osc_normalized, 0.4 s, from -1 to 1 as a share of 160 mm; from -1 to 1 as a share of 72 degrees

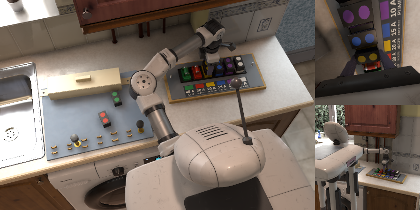R 735 -265 70, 0 0 -100, -99 14 0, 62. Base. Camera -58 200 1252, 49 -14 -86, -30 -95 -1

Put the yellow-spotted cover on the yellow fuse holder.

[0.000, 0.001, 0.117, -0.003, -0.001, 0.003, -0.39, 0.000, 0.000, 0.000]
